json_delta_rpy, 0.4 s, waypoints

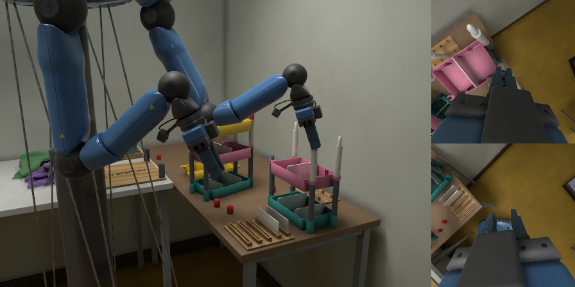R 417 -126 325, 43 12 -90, 26 -97 0, 34. L 598 256 310, 33 3 -94, 7 -100 0, 10. Base. Camera 746 -944 636, -36 89 -27, 93 37 -1

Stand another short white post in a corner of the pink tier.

{"right": {"position": {"x": 3.6, "y": 2.2, "z": -1.2}, "rotation": {"roll": 0.1, "pitch": -0.1, "yaw": 0.7}}, "left": {"position": {"x": 1.9, "y": 0.7, "z": -2.0}, "rotation": {"roll": -0.2, "pitch": 1.0, "yaw": 0.0}, "grip": 0.00}, "base": {"forward": -0.2, "left": 0.0, "turn_left": 0.0}}
